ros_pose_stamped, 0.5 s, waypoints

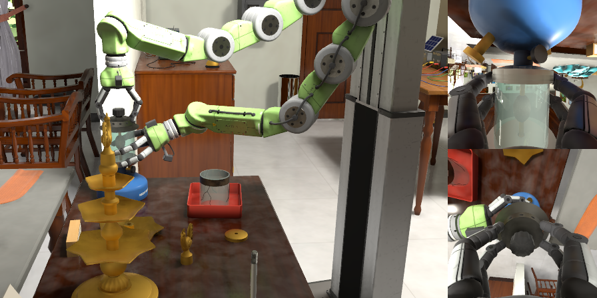R 682 -81 240, 0 0 -100, 100 -1 0, 57, tips 18 -37 146, 18 36 146, -18 37 146, -18 -37 146. L 685 -82 135, 93 -2 -37, 2 100 0, 87, tips 18 52 147, 18 -51 147, -18 -44 147, -18 44 147. Base. Camera 813 1455 633, -26 -92 -30, -96 27 1
right_pose: {position: {x: 0.6821, y: -0.0813, z: 0.2396}, orientation: {x: 0.711, y: 0.703, z: -0.001, w: 0.000}}
right_gripper: {position: 0.0569}
right_thumb: {thumb_x: 0.0184, thumb_y: -0.0369, thumb_z: 0.1457}
right_index: {index_x: 0.0184, index_y: 0.0360, index_z: 0.1462}
right_middle: {middle_x: -0.0184, middle_y: 0.0371, middle_z: 0.1464}
right_ring: {ring_x: -0.0184, ring_y: -0.0373, ring_z: 0.1464}
left_pose: {position: {x: 0.6850, y: -0.0823, z: 0.1349}, orientation: {x: 0.009, y: 0.829, z: -0.009, w: 0.560}}
left_gripper: {position: 0.0867}
left_thumb: {thumb_x: 0.0184, thumb_y: 0.0518, thumb_z: 0.1468}
left_index: {index_x: 0.0184, index_y: -0.0509, index_z: 0.1468}
left_middle: {middle_x: -0.0184, middle_y: -0.0436, middle_z: 0.1468}
left_ring: {ring_x: -0.0184, ring_y: 0.0438, ring_z: 0.1467}
base: {forward: 0.0000, left: 0.0000, turn_left: 0.000}

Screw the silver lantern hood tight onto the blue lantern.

right_pose: {position: {x: 0.6830, y: -0.0823, z: 0.2386}, orientation: {x: 0.713, y: 0.701, z: -0.001, w: 0.000}}
right_gripper: {position: 0.0660}
right_thumb: {thumb_x: 0.0183, thumb_y: -0.0426, thumb_z: 0.1460}
right_index: {index_x: 0.0184, index_y: 0.0420, index_z: 0.1464}
right_middle: {middle_x: -0.0184, middle_y: 0.0425, middle_z: 0.1465}
right_ring: {ring_x: -0.0184, ring_y: -0.0424, ring_z: 0.1464}
left_pose: {position: {x: 0.6839, y: -0.0825, z: 0.1347}, orientation: {x: 0.008, y: 0.828, z: -0.008, w: 0.560}}
left_gripper: {position: 0.0713}
left_thumb: {thumb_x: 0.0184, thumb_y: 0.0374, thumb_z: 0.1468}
left_index: {index_x: 0.0184, index_y: -0.0246, index_z: 0.1447}
left_middle: {middle_x: -0.0184, middle_y: -0.0220, middle_z: 0.1437}
left_ring: {ring_x: -0.0184, ring_y: 0.0198, ring_z: 0.1435}
base: {forward: 0.0001, left: 0.0000, turn_left: -0.001}
